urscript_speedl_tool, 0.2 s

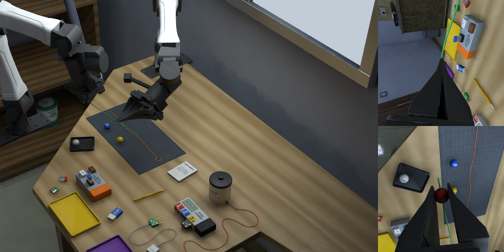R -303 1108 1517, 20 97 12, 69 -23 68, 18. L -180 1082 1387, -66 42 -63, 42 89 15, 0. Camera 1244, 1 62 78, 100 -2 0

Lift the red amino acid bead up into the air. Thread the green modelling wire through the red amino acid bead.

speedl(in_tool([0.000, 0.000, 0.000, 0.00, 0.00, 0.00]), a=5) # right
rq_move(227) # right
speedl(in_tool([0.078, -0.004, 0.005, 0.00, 0.00, 0.00]), a=5) # left
rq_move(255) # left
